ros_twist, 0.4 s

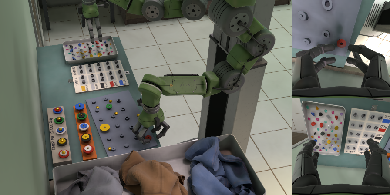R 395 -418 164, 0 0 -100, 0 100 0, 126, tips 18 -74 147, 18 74 147, -18 74 147, -18 -74 147. L 355 188 27, 0 0 -100, -99 -13 0, 28, tips 18 22 131, 18 -22 131, -18 -22 130, -18 22 130. Base. Camera 803 1208 1174, -30 -70 -65, -92 38 0

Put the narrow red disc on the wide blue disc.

right_twist: {linear: {x: 0.000, y: 0.000, z: 0.000}, angular: {x: 0.00, y: 0.00, z: 0.00}}
right_gripper: {position: 0.126}
right_thumb: {thumb_x: 0.000, thumb_y: 0.000, thumb_z: 0.000}
right_index: {index_x: 0.000, index_y: 0.000, index_z: 0.000}
right_middle: {middle_x: 0.000, middle_y: 0.000, middle_z: 0.000}
right_ring: {ring_x: 0.000, ring_y: 0.000, ring_z: 0.000}
left_twist: {linear: {x: 0.001, y: 0.001, z: -0.044}, angular: {x: 0.00, y: 0.00, z: 0.00}}
left_gripper: {position: 0.028}
left_thumb: {thumb_x: 0.000, thumb_y: 0.000, thumb_z: 0.000}
left_index: {index_x: 0.000, index_y: 0.000, index_z: 0.000}
left_middle: {middle_x: 0.000, middle_y: 0.000, middle_z: 0.000}
left_ring: {ring_x: 0.000, ring_y: 0.000, ring_z: 0.000}
cmd_vel: {linear: {x: 0.000, y: 0.000}, angular: {z: 0.000}}
